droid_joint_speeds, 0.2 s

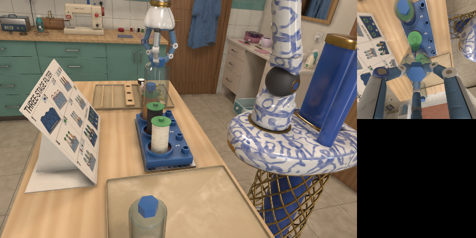R joints -19 15 -33 86 8 81 -145, 491 -60 346, 0 0 -100, -64 77 0, 30, tips 0 -23 145, 20 12 146, -20 12 146. Torso joints 592. Base. Camera 648 661 552, -28 -83 -49, -96 27 9

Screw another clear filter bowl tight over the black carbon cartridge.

[0.45, -0.01, 0.06, 0.05, 0.02, -0.04, -1.47, 0.89, 0.000, 0.000, 0.000, 0.000, 0.000, 0.000, 0.000, 0.000, 0.000, 0.000, 0.000, 0.000, 0.00]
